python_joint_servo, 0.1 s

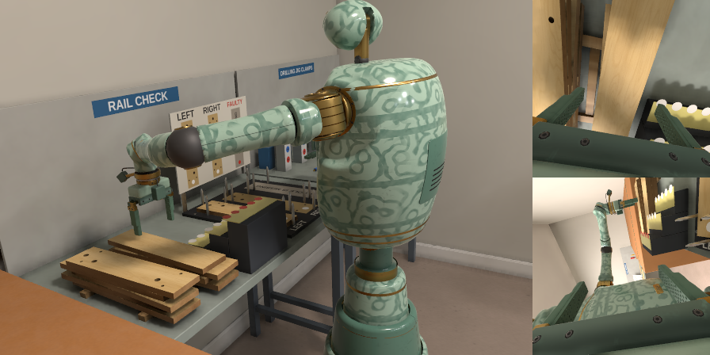R joints -4 53 0 116 163 -82 32, 324 -202 267, 0 100 0, 0 0 -100, 110. L joints 85 55 -92 83 115 -96 55, 505 373 143, -1 0 -100, -4 -100 0, 110. Torso joints 409. Base. Camera -437 1203 623, 53 -79 -29, -84 -54 -6
right.servo_j([-0.076, 0.924, -0.005, 2.025, 2.851, -1.437, 0.552])
right.gripper.move(0.110)
left.servo_j([1.477, 0.963, -1.607, 1.450, 2.009, -1.678, 0.967])
left.gripper.move(0.110)
torso.move(0.409)
base.move(0.000, 0.000, 0.000)

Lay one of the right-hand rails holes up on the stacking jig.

left.servo_j([1.397, 0.958, -1.606, 1.437, 1.932, -1.584, 0.930])
